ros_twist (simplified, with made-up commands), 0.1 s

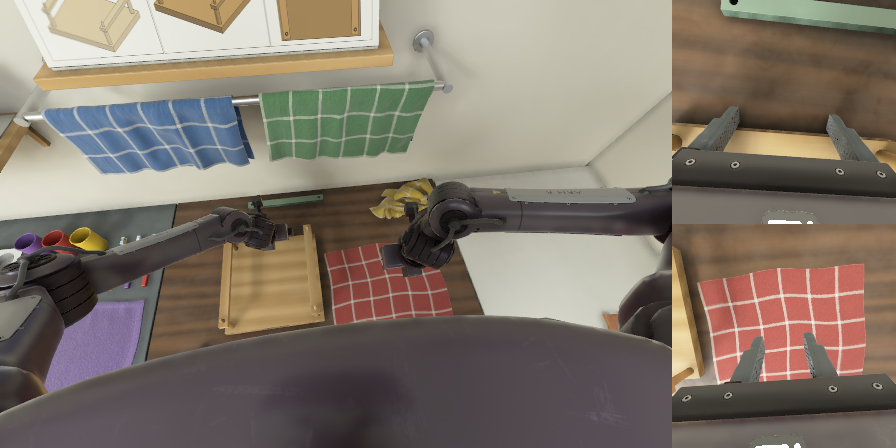R 352 -192 933, 26 1 -97, 0 -100 -1, 44. L 534 130 802, 43 0 -90, 0 -100 0, 100. Base. Head -8 60. Camera 123 -10 1556, 49 -7 -87, -14 -99 0

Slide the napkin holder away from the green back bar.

right_twist: {linear: {x: 0.000, y: 0.000, z: 0.000}, angular: {x: 0.00, y: 0.00, z: 0.00}}
right_gripper: {position: 0.044}
left_twist: {linear: {x: -0.028, y: 0.005, z: 0.000}, angular: {x: 0.00, y: 0.00, z: 0.00}}
left_gripper: {position: 0.100}
cmd_vel: {linear: {x: 0.000, y: 0.000}, angular: {z: 0.00}}
head: {pan: 0.00, tilt: 0.00}
